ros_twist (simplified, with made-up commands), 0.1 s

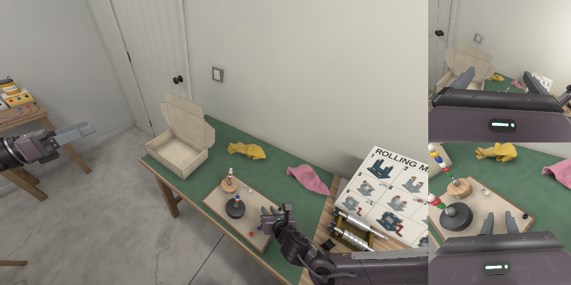R 431 -228 883, 80 3 -60, 4 -100 0, 25. L 490 328 1270, 69 -72 -7, -65 -66 37, 110. Base. Camera 137 -1 1539, 73 -2 -68, -3 -100 0

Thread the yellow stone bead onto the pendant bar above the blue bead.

right_twist: {linear: {x: 0.002, y: -0.058, z: -0.039}, angular: {x: 0.00, y: 0.00, z: 0.00}}
right_gripper: {position: 0.025}
left_twist: {linear: {x: 0.000, y: 0.000, z: 0.000}, angular: {x: 0.00, y: 0.00, z: 0.00}}
left_gripper: {position: 0.110}
cmd_vel: {linear: {x: 0.000, y: 0.000}, angular: {z: 0.00}}
